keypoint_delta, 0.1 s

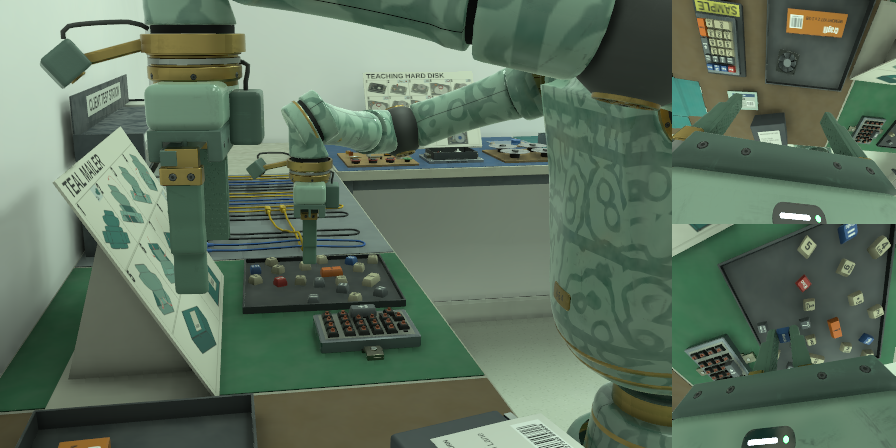R -42 337 1027, -1 100 0, -3 0 100, 18. L -96 152 479, 0 100 0, -3 0 100, 110. Base. Camera 408, 0 27 96, 100 0 0

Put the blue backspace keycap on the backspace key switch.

R507496469512501508487501492 L500500500 B500500500
